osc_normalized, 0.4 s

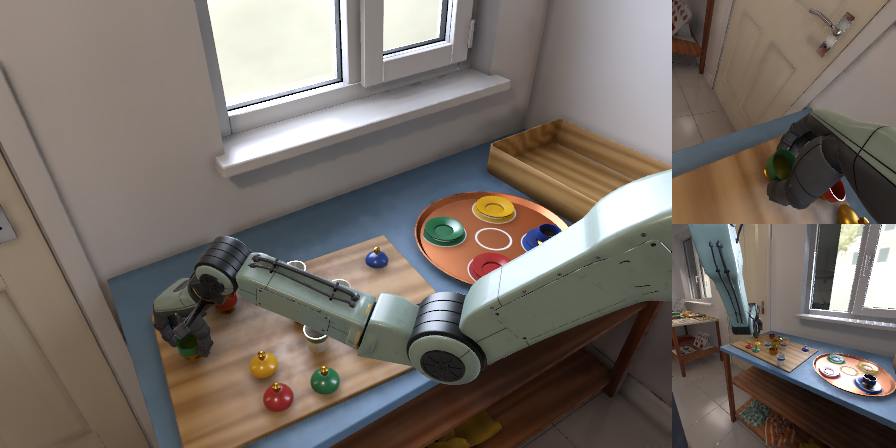R 648 433 821, 0 0 -100, 90 44 0, 46, tips 20 23 149, 31 87 150, 8 88 149, -13 48 74. Base. Camera -27 502 1543, 69 -41 -60, -54 -84 -4

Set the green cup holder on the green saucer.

[0.012, -0.337, 0.279, -0.004, 0.003, -0.066, 0.47, 0.000, 0.000, 0.000, 0.000, 0.000, 0.000, 0.000, 0.000, 0.000, 0.000, 0.008, -0.029, 0.000, 0.000, 0.000]
